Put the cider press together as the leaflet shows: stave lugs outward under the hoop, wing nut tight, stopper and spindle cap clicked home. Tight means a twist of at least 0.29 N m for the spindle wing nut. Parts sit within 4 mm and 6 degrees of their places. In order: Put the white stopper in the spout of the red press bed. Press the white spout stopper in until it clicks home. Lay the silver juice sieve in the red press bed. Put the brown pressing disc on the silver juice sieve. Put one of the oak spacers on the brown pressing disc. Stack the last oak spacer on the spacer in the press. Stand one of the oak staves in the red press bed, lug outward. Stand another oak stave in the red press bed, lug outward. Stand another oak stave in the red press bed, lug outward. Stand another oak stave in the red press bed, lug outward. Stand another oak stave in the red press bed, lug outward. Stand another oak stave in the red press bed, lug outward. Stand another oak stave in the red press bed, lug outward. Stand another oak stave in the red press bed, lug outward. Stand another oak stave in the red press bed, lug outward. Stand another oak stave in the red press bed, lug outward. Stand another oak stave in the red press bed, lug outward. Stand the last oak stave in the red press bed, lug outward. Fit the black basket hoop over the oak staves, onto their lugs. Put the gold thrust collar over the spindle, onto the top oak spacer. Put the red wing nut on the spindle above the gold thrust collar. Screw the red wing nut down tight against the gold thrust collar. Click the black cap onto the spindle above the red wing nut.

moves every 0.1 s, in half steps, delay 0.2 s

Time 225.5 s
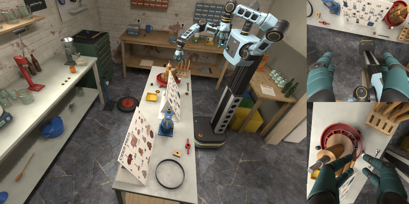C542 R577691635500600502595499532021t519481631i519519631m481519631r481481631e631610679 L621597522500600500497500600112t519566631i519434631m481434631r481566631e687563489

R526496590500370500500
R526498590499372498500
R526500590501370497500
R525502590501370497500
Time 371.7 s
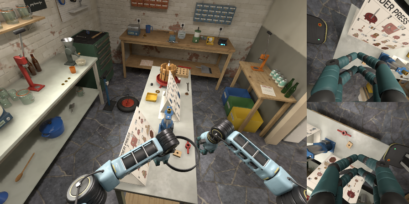C542 R574674360495597525524525406000t519493631i519507630m481507630r481493630e620631283 L517674345492597524475474593000t519505630i519492630m481493630r481506630e459636289

B500506496
B500505496
Rr500504498 B500505496
B500504497
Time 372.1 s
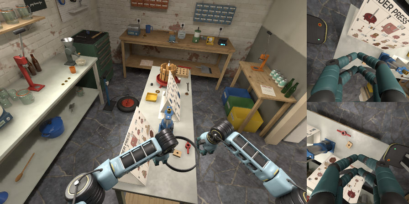C542 R574674360495597525523525406000t519493631i519507630m481507630r481494631e618631282 L517674345493597524476474594000t519505630i519492630m481493630r481506630e458636291

B500503497
B500503498
B500503498
hold
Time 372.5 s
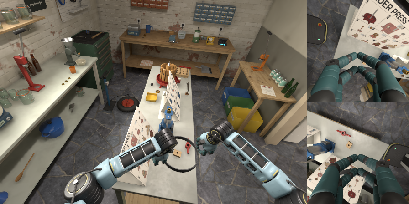C542 R574674359495597525522525406000t519493631i519507630m481507630r481494631e618631281 L517674346493597525477474594000t519505630i519492630m481493630r481506630e457636291

hold
B500502499
B500511492
B501524480
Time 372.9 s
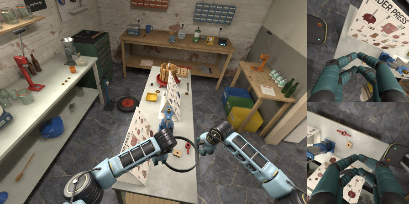C542 R573674359496597525522525406000t519493631i519507630m481507630r481494631e617631280 L516674346493597525477474594000t519505630i519492630m481493630r481506630e456636292

B501538470
B501545465
Rt500503499 B501545465
B501538471
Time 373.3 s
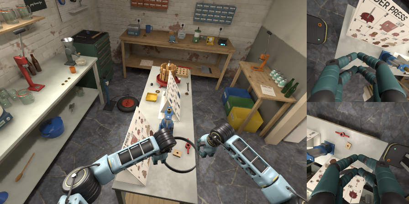C542 R573675356497597525515525405000t519493631i519507630m481507630r481494631e611631276 L515674346494597525484474595000t519505630i519492630m481493630r481506630e451636295

B501524481
Rt500502499 B501509492
B500504496
R495498494501498504500 B500507494
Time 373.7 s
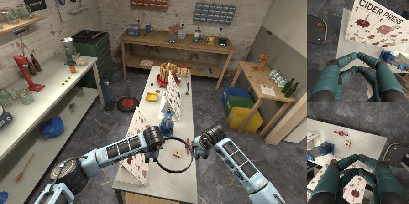C542 R566674354500597525509525404000t519494631i519507631m481507630r481494631e601631270 L508674348497597525490475596000t519505630i519492630m481493630r481506630e444636302

B500513489
B500519486
B500526482
B501531478
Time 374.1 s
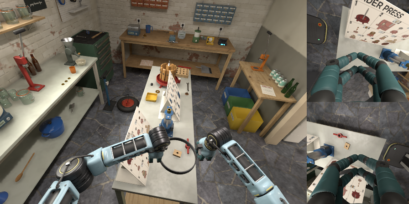C542 R569674352499597525506526403000t519494631i519507631m481507630r481494631e598631267 L511674348497597526494474596000t519505630i519492630m481493630r481506630e441636305

B501535473
B501538470
B501542467
B501547464
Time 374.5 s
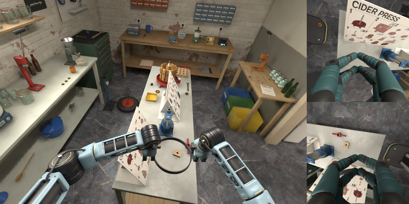C542 R565674350501597525498525403000t519494631i519507631m481507630r481494631e587631263 L506674350499597525501475597000t519505630i519492630m481493630r481506630e434636312

B502551461
B502555458
B502558456
B503561453
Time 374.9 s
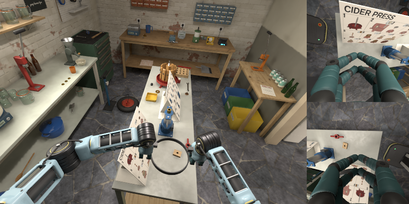C542 R560674346504597525489526404000t519494631i519507631m481507630r481494631e576631258 L502674352502597526510474596000t519505630i519492630m481493630r481506630e428636321

Li500504498 B503563451
B503565450
B503567449
Li500504499r500497499 B504569447
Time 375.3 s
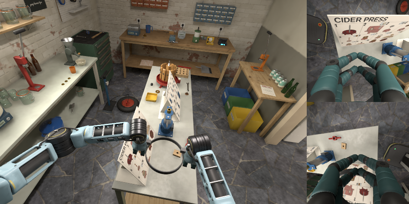C542 R552674342508597524474525407000t519494631i519507631m481507630r481494631e552631252 L496674358506597525526475593000t519505630i519492630m481493630r481506630e417636340

B503570446
B503570446
B503570447
B504570447
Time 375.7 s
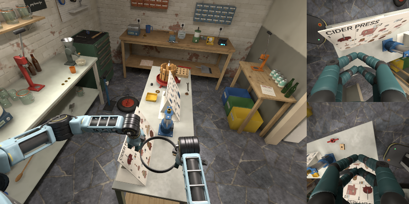C542 R545674339511597523461525412000t519494631i519507631m481507630r481494631e535631251 L491674363509597524538474589000t519505630i519492631m481493630r481506630e411636354

B504569447
B503568447
B503567448
B503565450
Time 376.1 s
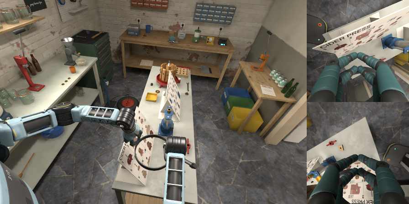C542 R536674338515597521447525419000t519494631i519507631m481507630r481494631e512631252 L487674370513597522552474581000t519505630i519492631m481493630r481506631e407636373

B503563452
Li500503498 B502560454
B502557456
B502554459
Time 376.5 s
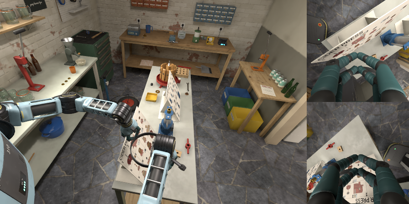C542 R528674338518597518436525428000t519494631i519507631m481507630r481494631e491631256 L483674377516597520564474573000t519505630i519492631m481493630r481506631e405636392

B502551461
B502546464
B502542467
B501538471
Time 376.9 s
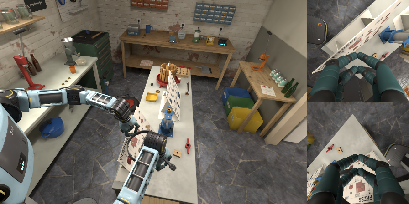C542 R521674339520597516428525436000t519494631i519507631m481507630r481494631e474631262 L482674383518597518572474565000t519505630i519492630m481493630r481506631e406636408

B500534474
B500529478
B501524482
B501518486
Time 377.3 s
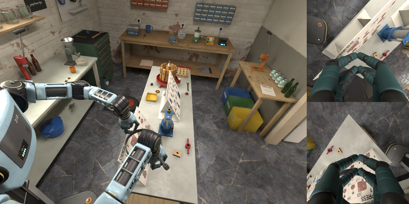C542 R516674340521597514422525443000t519494631i519507631m481507630r481494631e461631269 L481674387520597516578475558000t519505630i519492630m481493630r481506631e408636421

Rt500501499 B500513490
B500508494
hold
Rt500502499 B502503499
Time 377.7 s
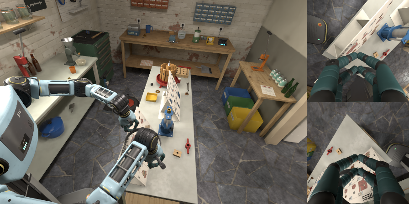C542 R514674340521597513420525445000t519493630i519507631m481507630r481494631e457631271 L481674389520597515579475555000t519505630i519492630m481493630r481506631e409636424

Li500504499 B504506500
B507511500
B510515500
B514520500
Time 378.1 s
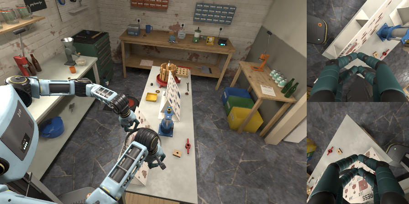C542 R515674341522597514420526446000t519493630i519507631m481507630r481494631e457631272 L482674389520597516580474555000t519505630i519492630m481493630r481506631e409636426

B517524500
B519528500
B522531500
B524535500
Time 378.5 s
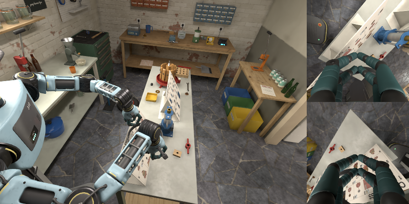C542 R518674354521597514420525446000t519493630i519507631m481507630r481494631e461631286 L485674403520597515580474555000t519505630i519492631m481493630r481506631e413636439

B527539500
B529542500
B531545500
B533548500
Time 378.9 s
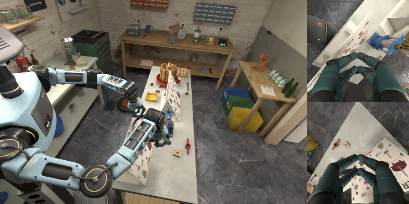C542 R523674370522597514420526446000t519493630i519507631m481507630r481494631e464631299 L490674419520597516580474555000t519505630i519492631m481493630r481506631e417636453

B535551500
B537553499
B539555499
B540557500
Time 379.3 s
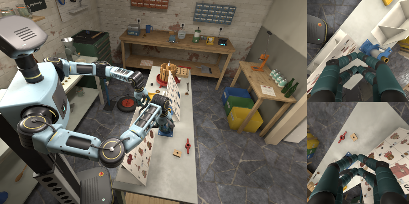C542 R530674398522597514420525446000t519493630i519507631m481507630r481494631e473631330 L497674447520597515580474555000t519505630i519492631m481493630r481506631e425636484

Rt500503499 B541559500
B541560500
B542561500
B543562500
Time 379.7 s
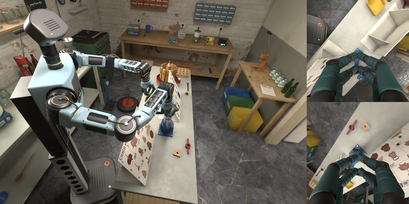C542 R539674428521597513420525446000t519494630i519507631m481507630r481494631e481631359 L506674476520597515580474555000t519505630i519492631m481493630r481506631e434636513

B543563500
B543562500
B543562500
B543561500
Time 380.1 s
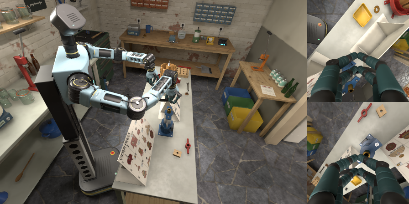C542 R546674455522597513420525446000t519494630i519507631m481507630r481494631e487631383 L513674504520597515580474555000t519505630i519492631m481493630r481506631e440636537

B542561499
B541560499
B540558500
Li500503498 B539556500
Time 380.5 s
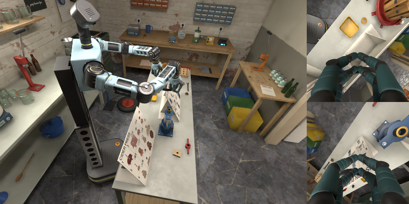C542 R556674490522597513420525446000t519494630i519507631m481507630r481494631e498631421 L523674538520597515580475555000t519505630i519492631m481493630r481506631e451636575

B538554500
B536552500
Rt500502499 B534549500
B532547500
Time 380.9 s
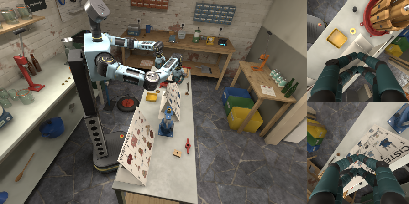C542 R563674514522597513420525446000t519494630i519507631m481507630r481494631e504631442 L530674563520597515580475555000t519505630i519492630m481493630r481506631e457636596

B530544500
B528540500
B526536500
B523533500
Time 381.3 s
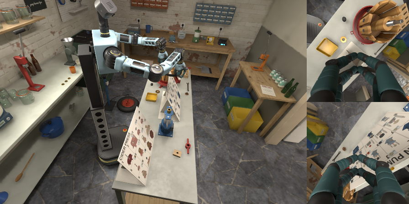C542 R569674537522597513420525446000t519494630i519507631m481507630r481494631e511631466 L536674586520597515580475555000t519505630i519492630m481493630r481506631e463636620

B520529499
B517525499
B515521500
B512517500
